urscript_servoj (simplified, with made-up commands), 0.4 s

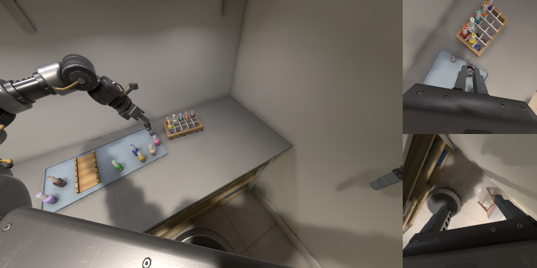R joints -15 116 12 120 -73 19 129, 364 -518 229, 0 0 -100, 0 -100 0, 110. L joints 95 62 -88 110 -70 -4 -72, 557 363 188, 38 -22 -90, -50 -87 0, 15. Torso joints 720. Base. Head 10 48. Camera 128 14 614, 66 12 -74, 17 -98 0
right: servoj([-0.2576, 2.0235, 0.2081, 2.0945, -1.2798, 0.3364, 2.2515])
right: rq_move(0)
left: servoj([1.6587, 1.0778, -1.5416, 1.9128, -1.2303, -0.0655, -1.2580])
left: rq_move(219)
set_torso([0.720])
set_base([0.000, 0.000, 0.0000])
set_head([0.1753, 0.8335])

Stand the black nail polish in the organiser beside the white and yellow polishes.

right: servoj([-0.2567, 2.0234, 0.2080, 2.0947, -1.2801, 0.3374, 2.2516])
left: servoj([1.6661, 0.8063, -1.5808, 1.6135, -1.1966, -0.0757, -1.2576])
left: rq_move(255)
set_head([0.1743, 0.8335])
